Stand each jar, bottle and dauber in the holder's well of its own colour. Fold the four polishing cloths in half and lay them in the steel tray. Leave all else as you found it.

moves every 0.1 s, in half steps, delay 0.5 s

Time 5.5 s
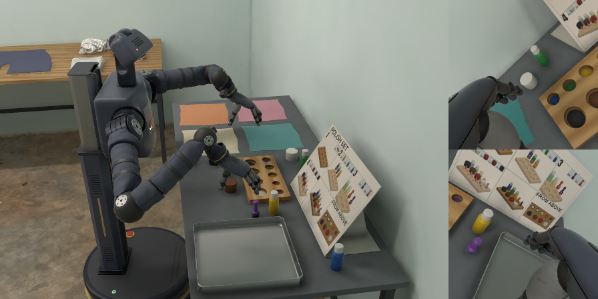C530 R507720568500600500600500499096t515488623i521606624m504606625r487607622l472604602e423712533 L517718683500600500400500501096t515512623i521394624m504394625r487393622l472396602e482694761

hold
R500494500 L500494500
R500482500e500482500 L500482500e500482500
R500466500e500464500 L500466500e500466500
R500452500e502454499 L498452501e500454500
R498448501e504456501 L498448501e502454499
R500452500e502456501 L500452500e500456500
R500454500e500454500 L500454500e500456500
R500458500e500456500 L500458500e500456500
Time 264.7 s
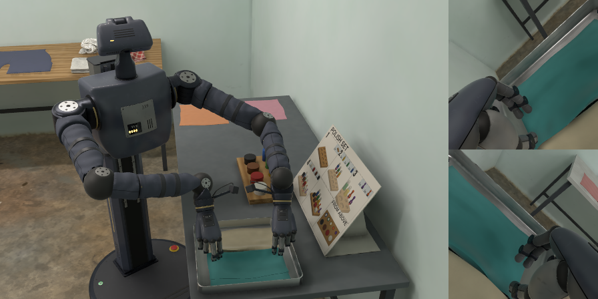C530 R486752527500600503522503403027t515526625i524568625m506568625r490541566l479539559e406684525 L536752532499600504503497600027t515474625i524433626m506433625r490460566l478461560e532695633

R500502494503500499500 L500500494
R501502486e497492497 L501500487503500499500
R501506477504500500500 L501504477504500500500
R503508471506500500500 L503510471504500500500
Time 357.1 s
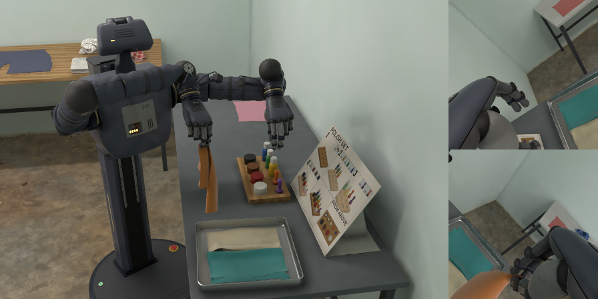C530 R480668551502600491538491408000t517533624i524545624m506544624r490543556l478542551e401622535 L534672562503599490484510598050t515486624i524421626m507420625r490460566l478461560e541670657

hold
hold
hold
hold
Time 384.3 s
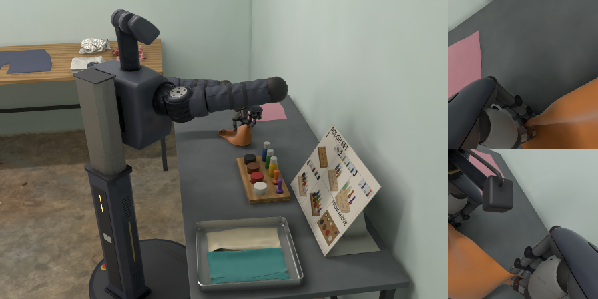C530 R526735713507600505572491569000t517533624i524545624m506543624r490543556l478542551e540658628 L512761752479597488410476463001t514466626i525450626m508451627r490460565l479461559e420701749

R500498500500502500500 Ll500500498
R501496498500506500500 L499494502501504498500r500499497l500499498
R500494497500510500500 L497488500501506498500l500499498
R500492497499514502500 L496480502501510496500r500499498l500499498e489488517
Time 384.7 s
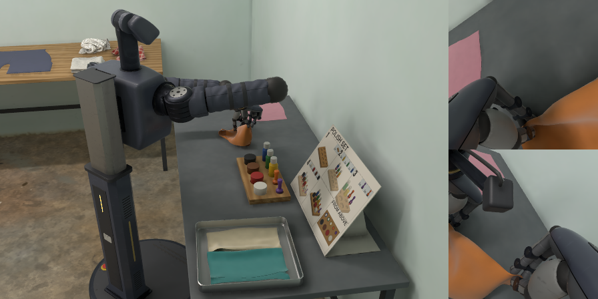C530 R526735713507600505572491569000t517533624i524545624m506543624r490543556l478542551e540658628 L512761752479597488410476463000t515466625i525451625m508451626r490460561l479460556e420701749

R501490496499518502500 L494474501501512496500r500499498l500499498
R502488494500520500500 L494470501501514496500
R500488493500520500500 L494468501501514496500r500499499
R499486494499518502500e496488515 L494466501501512496500r499499499
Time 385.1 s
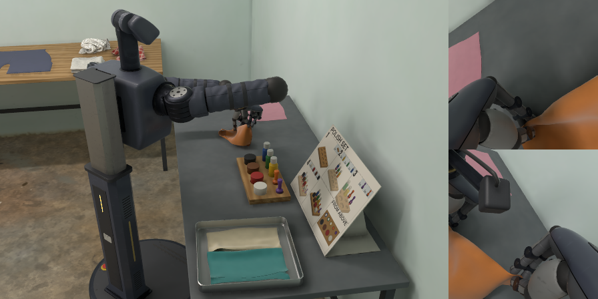C530 R526734713507600505575491565000t517533624i524545624m506543624r490543556l478542551e540658628 L512760752479597489409477465000t515466625i525451625m508451626r490459558l478459553e419701749

R499486494499514502500 L493466502502508494500
R501486496497508500500 L493466502
R500488497 L493466502502502497500r500499500
R500488497499500502500 L494466501501500496500
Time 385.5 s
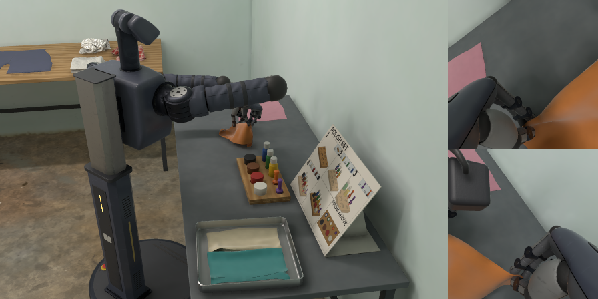C530 R526732712507600504584492554000t517533624i524545624m506543624r490543556l478542551e540657630 L511754752482598492406480474000t515466625i525451625m508451626r490458556l478458551e417699753

R501488496499498502500 L494466501501500496500
R500486497 L493466502
R500486497500498500500 L493466502502498497500
R500486497502496501500 L494466501501498496500
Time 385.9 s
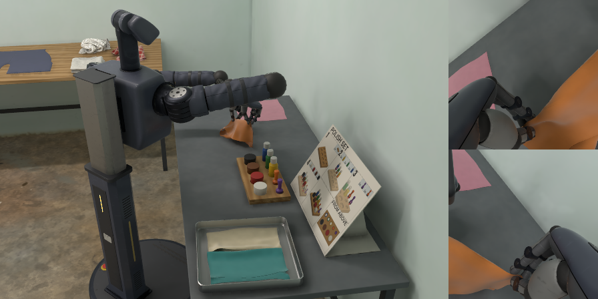C530 R526729711506600502587493549000t517533624i524545624m506543624r490543556l478542551e539655631 L510746753485599494404484477000t515466625i525451625m508451626r490457556l478458551e414696756

R500488497500496503500 L494466501501498496500
R498488499499496502500 L494466501
R500486500 L494466501501498498500
R500486500499498502500 L494466501501498496500
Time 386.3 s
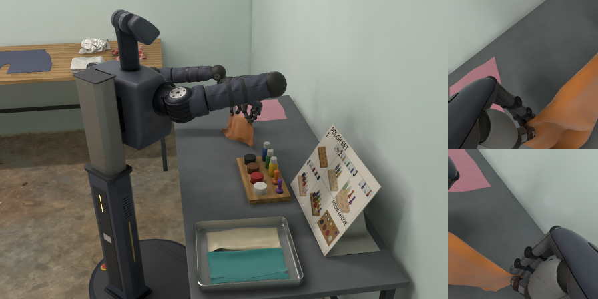C530 R526727710506600502587494550000t517533624i524545624m506543624r490543556l478542551e539654630 L509739753488599495404487477000t515466625i525451625m508451626r490457556l478458551e411694759

R498486499499496502500 L493466500
R498486499 L493466500502500497500
R498486499502496501500 L493466500502498497500
R497484500500496503500 L493468500501498496500e491480511
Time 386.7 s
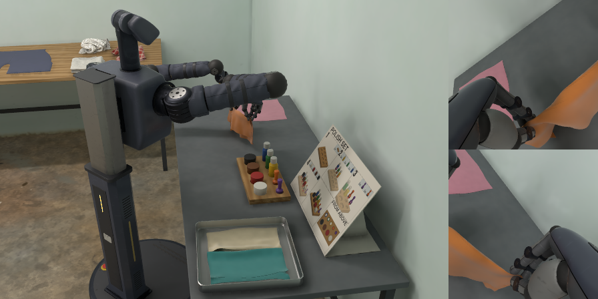C530 R526724710505600502585495552000t517533624i524545624m506543624r490543556l478542551e539653628 L508732753490599496404489475000t515466625i525451625m508451626r490457556l478458551e410692760

R497484500 L493468500501498496500e493482510
R499484502499498502500 L493466500502498497500
R497484500499496502500 L491466498502498497500
R497482500e498484493 L492466497501498496500
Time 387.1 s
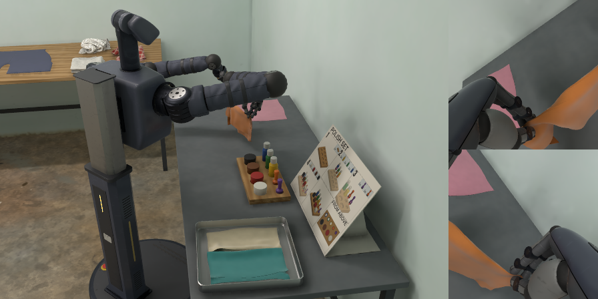C530 R526721710503600502584496554000t517533624i524545624m506543624r490543556l478542551e539652626 L506725753493600497404493474000t515466625i525451625m508451626r490457556l478458551e408690762

R497482500499498502500 L492466497500496497500
R497482500499496502500 L491466498501496498500
R497482500499496502500 L491468498502498497500
R497484500 L491472498502498497500
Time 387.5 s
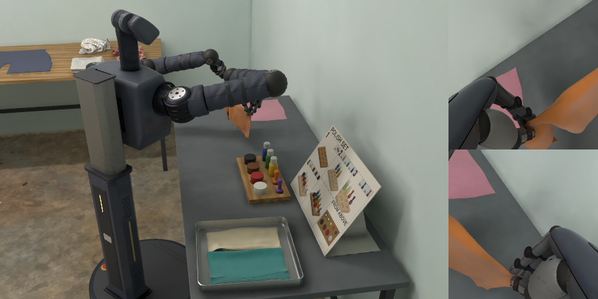C530 R525718710502600501583498556000t517533624i524545624m506543624r490543556l478542551e539651625 L505718753496600499404496472000t515466625i525451625m508451626r490457556l478458551e406686764

R499486502499498502500 L493476500
R499490502 L496482499500498497500
R499492502 L498488499
L498494499
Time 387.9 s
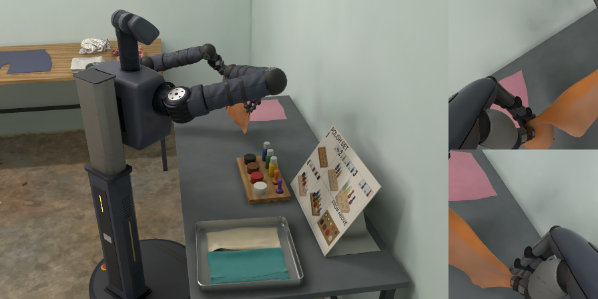C530 R525714710501600500581499558000t517533624i524545624m506543624r490543556l478542551e538648624 L503711753499600499405499470000t515466625i525451625m508451626r490457556l478458551e405684765

R500498500
hold
hold
hold
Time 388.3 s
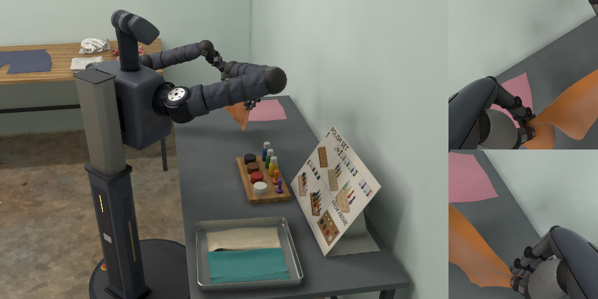C530 R524712710500600500581500559000t517533624i524545624m506543624r490543556l478542551e538647623 L502707752500600500405500469000t515466625i525451625m508451626r490457556l478458551e405682766

hold
R495502496 L494502498
R489504494 L489504494
R482508491 L483508492
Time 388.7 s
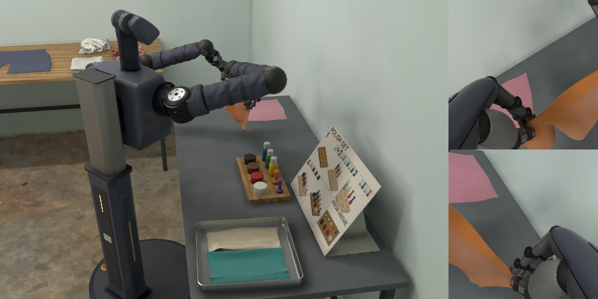C530 R524711710500600500581500559000t517533624i524545624m506543624r490543556l478542551e538647623 L502706752500600500405500469000t515466625i525451625m508451626r490457556l478458551e405682766

R479512489 L479512491
R475514486 L476514489
R473516487499498502500 L474516488
R473518487 L474518488500498503500
R473520487499500502500 L475520486
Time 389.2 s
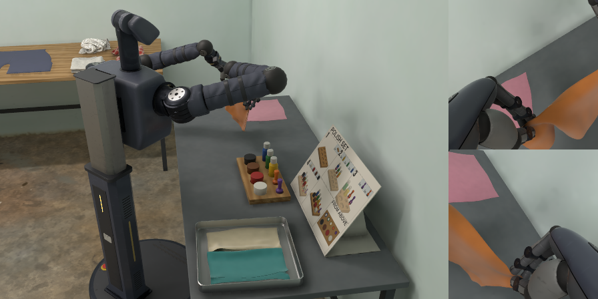C530 R523712710500600500581500559000t517533624i524545624m506543624r490543556l478542551e538647623 L501707751500600500405500469000t515466625i525451625m508451626r490457556l478458551e403683766

R474520485 L477522487499500502500
R475522486499500502500e500502507 L476524489499500502500e479506504
R477524490499500504500e500504510 L479524489498500503500
R479526491e501508511 L482526491
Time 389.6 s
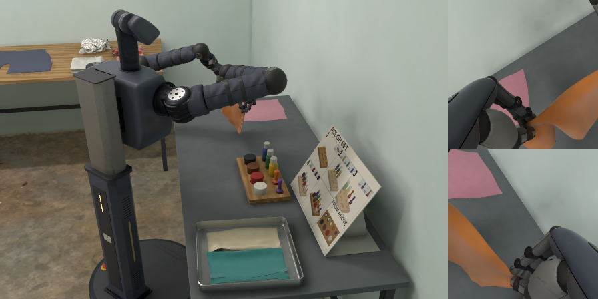C530 R518715707500600500580500560000t517533624i524545624m506543624r490543556l478542551e538649624 L496710749500600500405500469000t515466625i525451625m508451626r490457556l478458551e399686767

R484528491498500503500 L486530492499500504500
R489530494498498503500 L488534493499500504500
R492532497499500504500 L489534494498500503500
R495530496499500504500 L492534497496500505500
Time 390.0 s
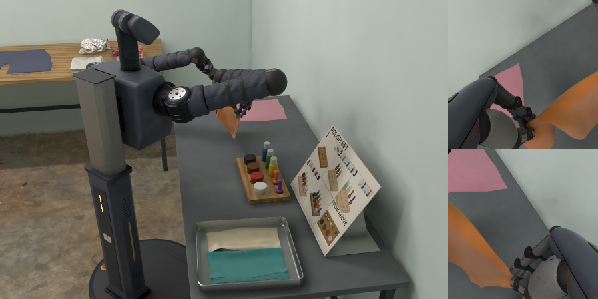C530 R512720704499600499580502559000t517533624i524545624m506543624r490543556l478542551e539650626 L491715746499600500405499468000t515466625i525451625m508451626r490457556l478458551e395688768

R495530496496500505500 L494534498498500506500
R498528499496500505500 L496534499498500506500
R504524501498500506500 L505534504496500505500
R512520504498500506500 L514530508496500505500
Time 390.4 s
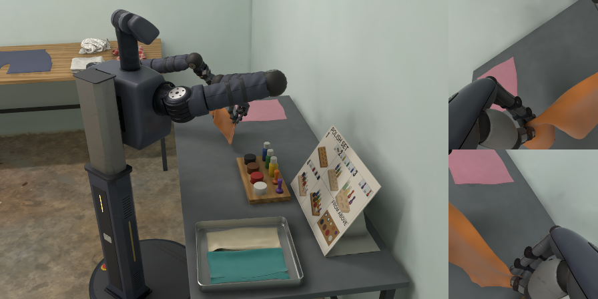C530 R509726703496600498580504560000t517533624i524545624m506543624r490543556l478542551e539653628 L488722745496600498405496468000t515466625i525451625m508451626r490457556l478458551e393691768

R515514507 L521524511
R517510508498500503500 L526520512499500504500
R518508509e499496502 L527518513
R518506509500500503500 L527516513499500502500
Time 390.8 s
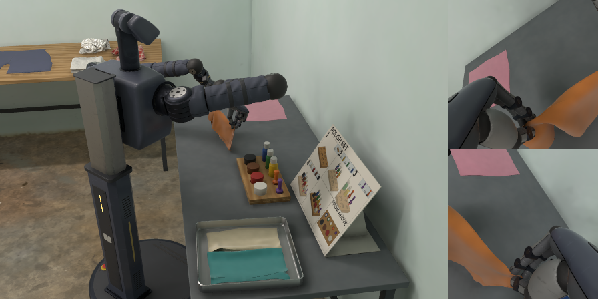C530 R508732702492600496580509559000t517533624i524545624m506543624r490543556l478542551e540656628 L486729744492600496406491468000t515466625i525451625m508451626r490457556l478458551e393694767

R517506511500500503500 L526518515499500502500
R516506509498500503500 L527518513499500502500
R516508509 L527520513499500502500
R516508509499500502500 L529520512499500502500
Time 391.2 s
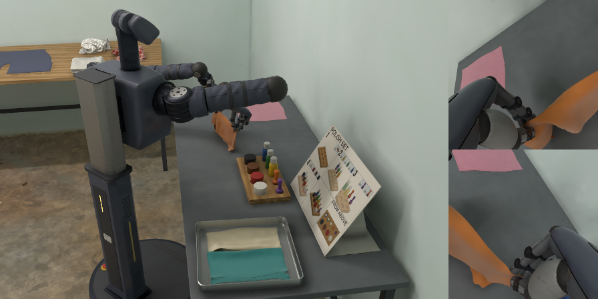C530 R511735703489599494580512559000t517533624i524545624m506543624r490543556l478542551e540657628 L491735747489599495406488468000t515466625i525451625m508451626r490457556l478458551e398695765

R514508508500500503500 L526520512499500502500
R512506507500500503500 L526518512499500502500
R511506506499500502500 L524516511499500502500
R508504506499500502500 L521512509
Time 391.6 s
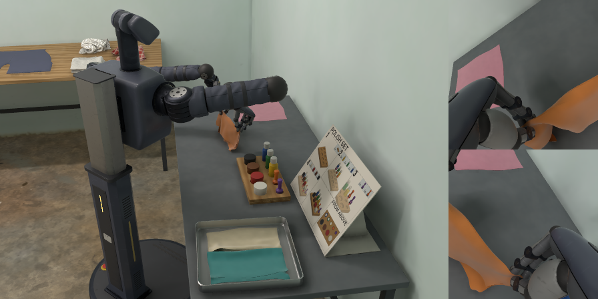C530 R515737706487599493579514559000t517533624i524545624m506543624r490543556l478542551e540657628 L497738750487599494406486468000t515466625i525451625m508451626r490457556l478458551e402696763

R506502505499500502500 L515508507502500501500
L509506504
R502500501 L504502501500500500500
hold
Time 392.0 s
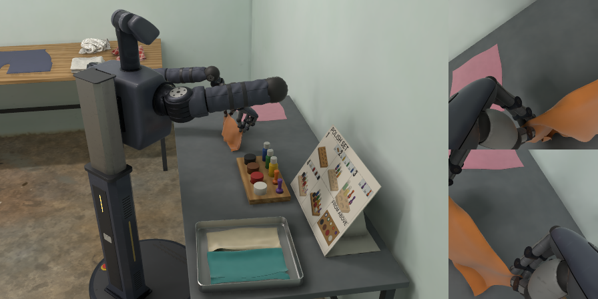C530 R518738707485599493579516559000t517533624i524545624m506543624r490543556l478542551e540658628 L503743753485599492406484469000t515466625i525451625m508451626r490457556l478458551e408697760

hold
hold
hold
hold
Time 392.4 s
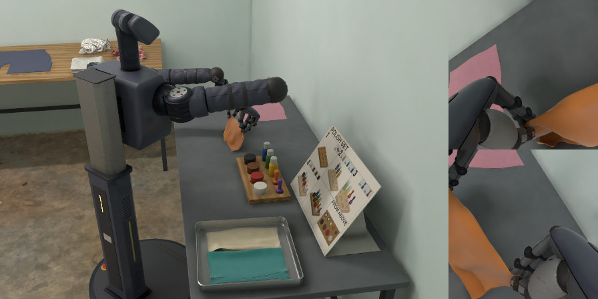C530 R519739708485598492579517559000t517533624i524545624m506543624r490543556l478542551e540658629 L506744754484599493407483469000t515466625i525451625m508451626r490457556l478458551e410696758

hold
R497500498499500502500 L496500499
R495498496 L490498497499500502500
R494498498498500503500 L485496493498500503500
R492498497499500504500 L480496490496500505500
R492498494498500506500 L476498489498500506500
R492498494497500508500 L476496489497502508500
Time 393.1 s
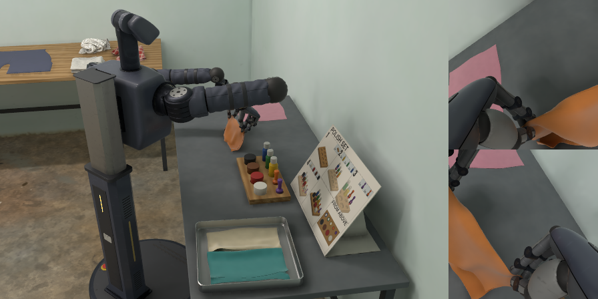C530 R519739708484598492579518559000t517533624i524545624m506543624r490543556l478542551e540658629 L505744754485599492407483469000t515466625i525451625m508451626r490457556l478458551e410697759

R497500498494500508500 L474496488496502509500
R500504500494500511500 L477498490493500510500
R509510504494500511500 L488508496494500511500
R518516509496500509500 L502514501496500509500
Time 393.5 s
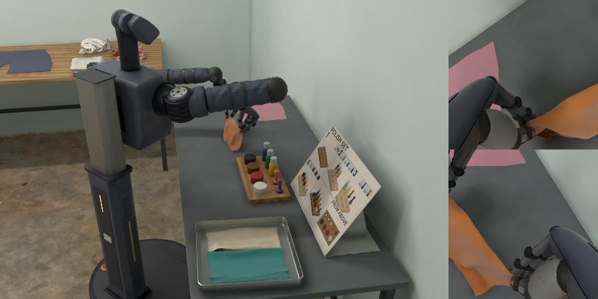C530 R517739707481598491578521559000t517533624i524545624m506543624r490543556l478542551e540658628 L501744752482598491407480469000t515466625i525451625m508451626r490457556l478458551e408697760

R520520510497500508500 L510518503497500508500e519494492
R520522510498500506500e499502512 L514520505495500506500
R520522510498500503500e500504510 L512520507498500506500
R520520510498500503500e500508510 L512520507499500504500
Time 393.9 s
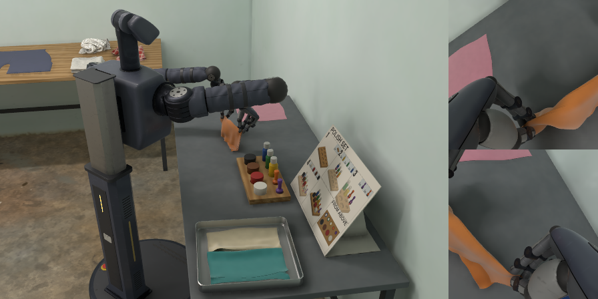C530 R517739707474596487577529558000t517533624i524545624m506543624r490543556l478542551e540659628 L497744750475596487409472470000t515466625i525451625m508451626r490457556l478458551e407697760

R518522509499500504500 L514518508498500503500
R521522509499500504500 L515516507498500503500
R521522509498500503500 L517514508498500503500
R520520510498502503500 L517514508499500504500
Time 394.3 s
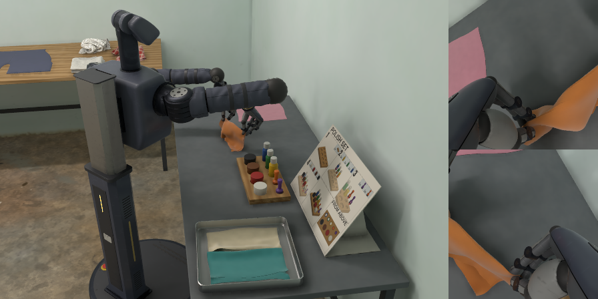C530 R522744709470594484575533557000t517533624i524545624m506543624r490543556l478542551e540660630 L499748751470594484410466471000t515466625i525451625m508451626r490457556l478458551e411696758

R519520512 L516514509
R520522510499500502500 L516514509499500502500
R518522509499500502500 L516516509499500502500
R518520509499500502500 L517516508499500502500
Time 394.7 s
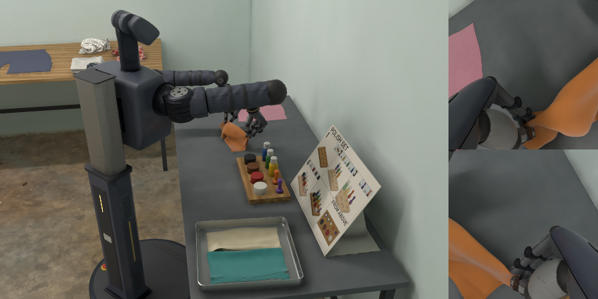C530 R526749711467593483574537556000t517533624i524545624m506543624r490543556l478542551e540663632 L502752752467593483411463472000t515466625i525451625m508451626r490457556l478458551e416696755

R518520509499500502500 L517516508
R518520509500500503500 L517514508499500502500e523486480
R517520508 L512514507e525484484
R515516507 L511510506e518490486
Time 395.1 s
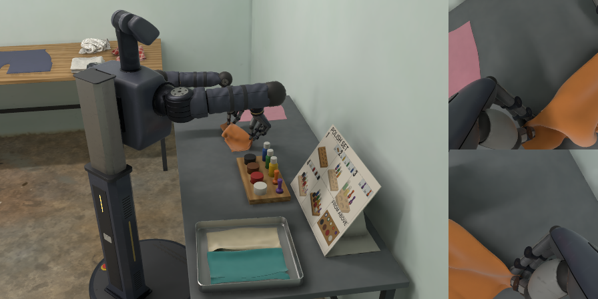C530 R530753713465592482574539555000t517533624i524545624m506543624r490543556l478542551e540665635 L505755754465592482412461472000t515466625i525451625m508451626r490457556l478458551e421696751

R509512504 L508510503e514494488
R505508504 L506504505e512492491
hold
L500500500
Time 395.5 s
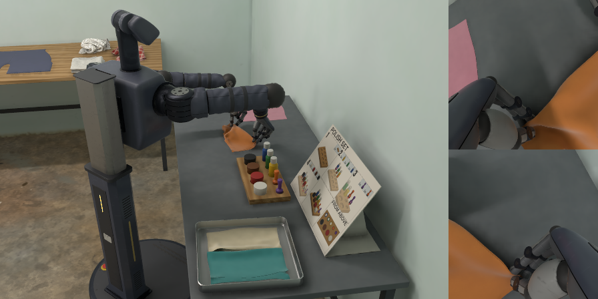C530 R534758715464591481573540555000t517533624i524545624m506543624r490543556l478542551e539668637 L509758756464591481413460473000t515466625i525451625m508451626r490457556l478458551e426694747

hold
L500500500
hold
hold
